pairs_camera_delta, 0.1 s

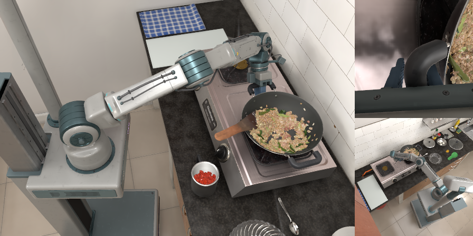R 322 -71 1268, 11 92 37, 21 34 -91, 32. Base. Camera 1100, -1 -61 -79

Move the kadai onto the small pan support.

position x=+0 y=+1 z=+0 | base forward=+0 left=+0 turn_left=+0.0
